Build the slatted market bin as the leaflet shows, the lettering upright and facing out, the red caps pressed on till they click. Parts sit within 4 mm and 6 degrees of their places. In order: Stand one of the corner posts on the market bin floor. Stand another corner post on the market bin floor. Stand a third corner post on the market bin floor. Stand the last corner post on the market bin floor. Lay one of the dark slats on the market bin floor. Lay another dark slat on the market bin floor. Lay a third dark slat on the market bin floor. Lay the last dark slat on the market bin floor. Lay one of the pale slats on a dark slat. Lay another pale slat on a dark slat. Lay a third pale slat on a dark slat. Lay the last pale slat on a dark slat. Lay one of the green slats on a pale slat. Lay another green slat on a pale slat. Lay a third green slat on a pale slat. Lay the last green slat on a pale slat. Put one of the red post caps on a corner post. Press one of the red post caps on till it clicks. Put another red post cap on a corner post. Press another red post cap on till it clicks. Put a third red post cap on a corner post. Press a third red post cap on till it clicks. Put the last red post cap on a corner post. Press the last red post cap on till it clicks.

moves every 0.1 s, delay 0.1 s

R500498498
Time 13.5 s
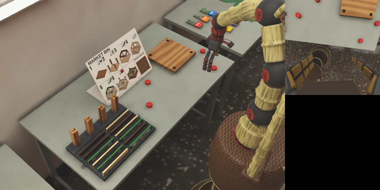C548 R590809580500600499550500586132e613674502

B502498500
R500498499 B508493500
B517487500
R500500502 B526481500
B532475499
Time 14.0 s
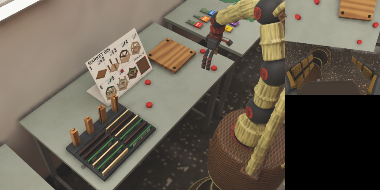C548 R586809588500600500550500586132e610674510

B537471499
B540468499
B542467500
B541468500
B538471499
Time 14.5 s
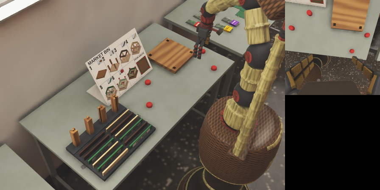C548 R576809614500600499550501586132e601674533

B533474499
B527479499
B519485500
B510492500
hold
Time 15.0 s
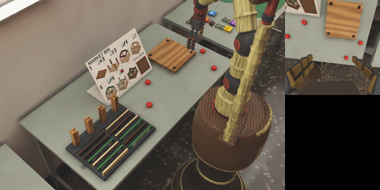C548 R572809626500600499551501586132e596674547

hold
hold
hold
R498500500500500500460
R490499492500500500460
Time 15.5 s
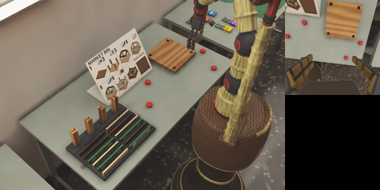C548 R572809625500600499551501586132e595674548

R480498482500501500460
R469498472
R461499466500501500500
R456500464500501501460
R455500463500501501460
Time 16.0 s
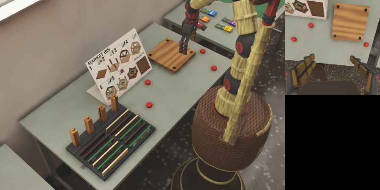C548 R556809612501600500552499585113e591673541

R455500463499501501460
R454500462499501501460
R454500462499502501460
R454500462499502501464
R454500462
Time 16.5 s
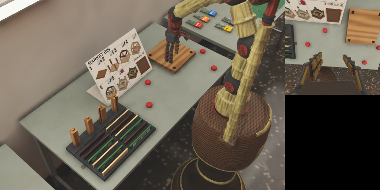C548 R530810591502600500555499584063e585672535

R454500462499501502500
R454500463
R455500463499502501500
R455500463
R454500463499501501500
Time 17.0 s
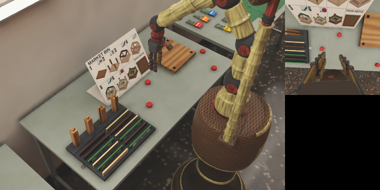C548 R508811574501600500557499582050e576674531

R454500463499501501500
R455500463499502501500
R455500464
R455499464499501502500
R455499464499501502500
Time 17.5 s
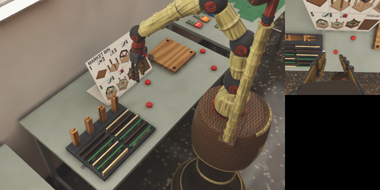C548 R482811553501600500559499581050e563678527

R455499464499502501500
R455500464
R454500464499502501500
R454500464
R455500464
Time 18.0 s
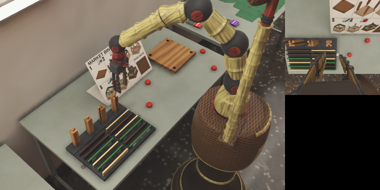C548 R459812535501600500561499579050e547684522

R456500464499501501500
R455500464500502501500
R455501464500502501500
R456503464
R459506467499501501500
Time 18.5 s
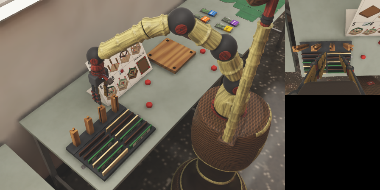C548 R437813518501600501563499578050e531695514

R463510470
R468515475499501501500
R475518479
R485520488
R494519495
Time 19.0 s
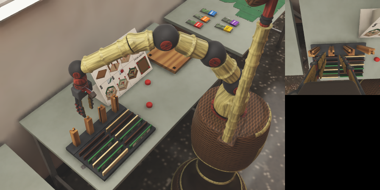C548 R422822505501600500564499577050e518709509

R499514499
R501508500500501501500
R502503500
hold
hold
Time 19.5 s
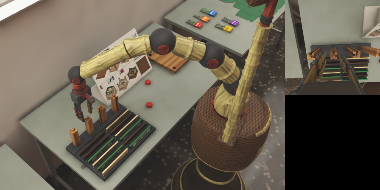C548 R421827504501600500564500576050e516711508

hold
hold
R502498501
R503497502
R503496502
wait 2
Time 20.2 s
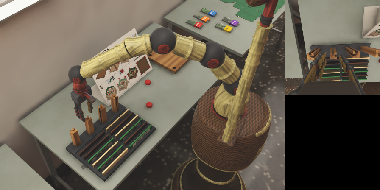C548 R422826505500600500564500576050e517711509

hold
R504506500
R506514500
R507521501
R504522501
R503523501
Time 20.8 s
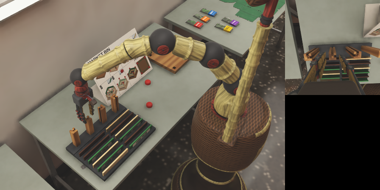C548 R423835505501600500564500576050e515713509

R502523500
R502518500
R502513500
R501505500
hold
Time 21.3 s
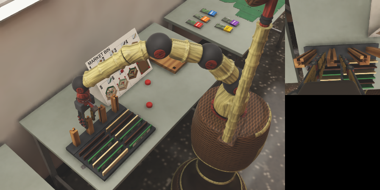C548 R423844505501600500564499576050e513718508

hold
R502497501500499500468
hold
hold
hold
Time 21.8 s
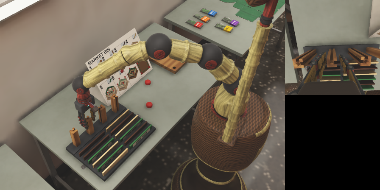C548 R423844505501600500564499577046e513718509

hold
hold
hold
hold
hold
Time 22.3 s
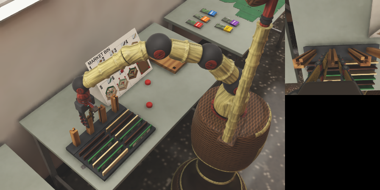C548 R423844505501600500564499577030e513718509

hold
R502497500
R502488500
R501479500
R501471500
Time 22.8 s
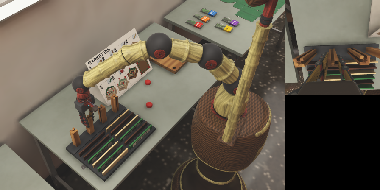C548 R423840505500600500564500577029e514716509

R502470500
R502464500
R502456501
R502448501
R502442501
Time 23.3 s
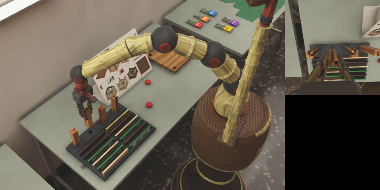C548 R423821505500600500564500577029e520707509

R502443501
R505448503
R514460513
R524471524
R534484535
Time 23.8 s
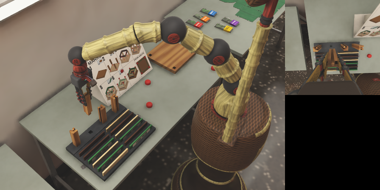C548 R428798510500600500564500577029e529696511

R540492540
R542500542
R542503542
R541506542
R541507541
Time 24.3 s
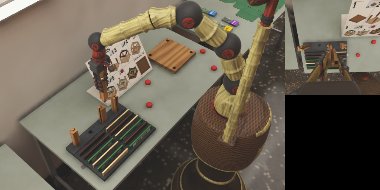C548 R450799533500600499564500577029e544685520

R541507541
R542507542
R542507542
R542507542
R541507542
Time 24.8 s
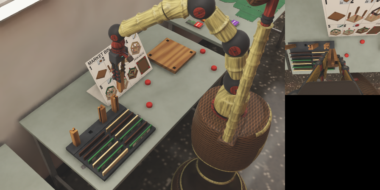C548 R471804554500600499564501577029e556680527

R541507542
R542508542
R542507542
R542507542501500500500
R542508541
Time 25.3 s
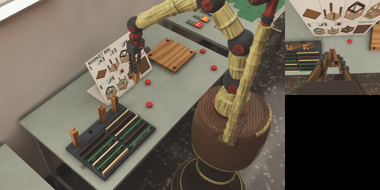C548 R491808576500600499564501577029e565678534

R541507542
R541507542
R541507542500499500500
R542508542
R542508542
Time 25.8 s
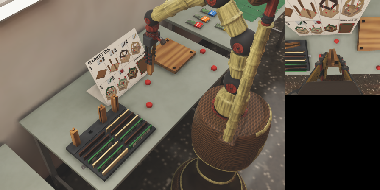C548 R512813597499600498563502578029e573678542

R541507542
R541507542
R541508542
R540511541
R539513540
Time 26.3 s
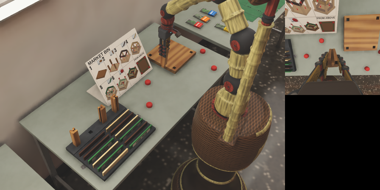C548 R533818619499600498563502578029e578680552

R536515536
R532517532
R526520526
R520524520
R511524511
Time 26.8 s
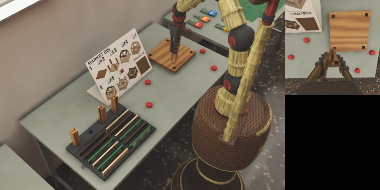C548 R546828632499600498563502578029e580687565

R504521504
R500514500
R500508499
R500503499
hold
